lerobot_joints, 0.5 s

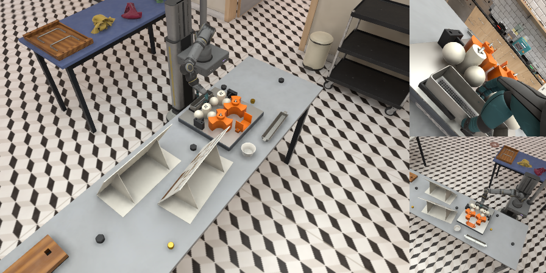R joints 38 46 -39 72 67 68 -92, 396 -426 75, -1 -1 -100, 100 1 -1, 41, tips 13 10 105, 20 64 105, 6 64 105. Torso joints 470. Base. Camera 1278 -1524 1334, -41 52 -75, 78 62 1
{"j1.pos": 38.4, "j2.pos": 46.2, "j3.pos": -38.8, "j4.pos": 71.5, "j5.pos": 67.1, "j6.pos": 67.8, "j7.pos": -92.0, "grip.pos": 51, "thumb_x.pos": 12.6, "thumb_y.pos": 10.4, "thumb_z.pos": 104.6, "index_x.pos": 20.2, "index_y.pos": 64.3, "index_z.pos": 105.3, "middle_x.pos": 5.7, "middle_y.pos": 64.0, "middle_z.pos": 105.1, "t1.pos": 470.0, "forward.pos": 0.0, "left.pos": 0.0, "turn_left.pos": 0.0}

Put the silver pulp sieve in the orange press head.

{"j1.pos": 38.4, "j2.pos": 46.2, "j3.pos": -38.7, "j4.pos": 71.6, "j5.pos": 67.1, "j6.pos": 67.8, "j7.pos": -92.1, "grip.pos": 69, "thumb_x.pos": 12.7, "thumb_y.pos": 1.9, "thumb_z.pos": 104.5, "index_x.pos": 20.3, "index_y.pos": 74.2, "index_z.pos": 105.5, "middle_x.pos": 5.8, "middle_y.pos": 74.2, "middle_z.pos": 105.2, "t1.pos": 470.0, "forward.pos": 0.0, "left.pos": 0.1, "turn_left.pos": 0.0}
